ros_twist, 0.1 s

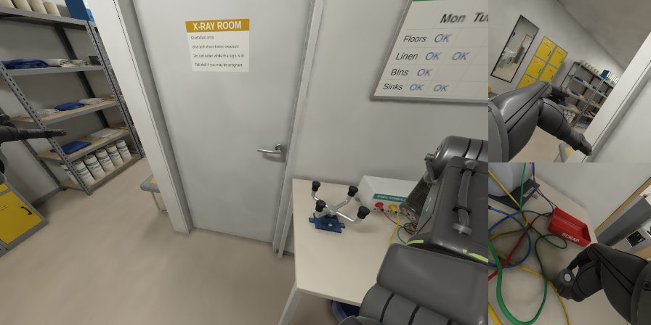R 107 -748 40, 4 -10 -99, -90 -43 0, 16, tips 12 19 104, 13 59 105, 6 36 56, -8 35 50, -18 34 45. L 579 174 494, 86 -48 -18, -51 -83 -23, 81, tips 13 10 103, 18 -89 104, 3 -89 105, -11 -90 102, -24 -88 86. Base. Head -28 33. Camera 131 -43 604, 74 -39 -55, -47 -88 0

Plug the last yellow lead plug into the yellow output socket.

right_twist: {linear: {x: 0.008, y: -0.007, z: 0.005}, angular: {x: 0.00, y: 0.00, z: 1.01}}
right_gripper: {position: 0.001}
right_thumb: {thumb_x: 0.000, thumb_y: 0.000, thumb_z: 0.000}
right_index: {index_x: 0.000, index_y: 0.000, index_z: 0.000}
right_middle: {middle_x: 0.000, middle_y: 0.000, middle_z: 0.000}
right_ring: {ring_x: 0.000, ring_y: 0.000, ring_z: 0.000}
right_little: {little_x: 0.000, little_y: 0.000, little_z: 0.000}
left_twist: {linear: {x: 0.000, y: 0.000, z: 0.000}, angular: {x: 0.00, y: 0.00, z: 0.00}}
left_gripper: {position: 0.081}
left_thumb: {thumb_x: 0.000, thumb_y: 0.000, thumb_z: 0.000}
left_index: {index_x: 0.000, index_y: 0.000, index_z: 0.000}
left_middle: {middle_x: 0.000, middle_y: 0.000, middle_z: 0.000}
left_ring: {ring_x: 0.000, ring_y: 0.000, ring_z: 0.000}
left_little: {little_x: 0.000, little_y: 0.000, little_z: 0.000}
cmd_vel: {linear: {x: 0.000, y: 0.000}, angular: {z: 0.00}}
head: {pan: 0.00, tilt: 0.00}
